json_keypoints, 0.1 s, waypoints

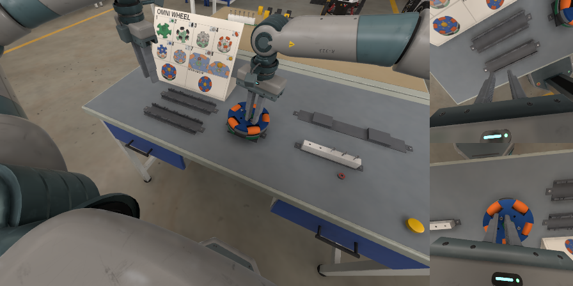R 564 117 95, 0 -1 -100, 23 97 0, 17. L 510 475 184, 0 0 -100, -30 -95 0, 35. Base. Camera 122 37 525, 54 27 -80, 45 -89 0
{"right": {"points": [563.4, 118.1, 214.5, 559.5, 99.3, 94.6, 568.0, 135.6, 94.4]}, "left": {"points": [509.7, 475.8, 303.5, 501.6, 449.3, 183.6, 518.2, 501.3, 183.4]}, "base": [0.0, 0.0, 0.000]}

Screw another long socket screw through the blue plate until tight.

{"right": {"points": [563.4, 117.8, 214.1, 567.1, 99.1, 94.2, 560.6, 135.8, 94.0]}, "left": {"points": [510.4, 476.4, 302.8, 502.1, 449.8, 183.0, 518.8, 501.7, 182.7]}}
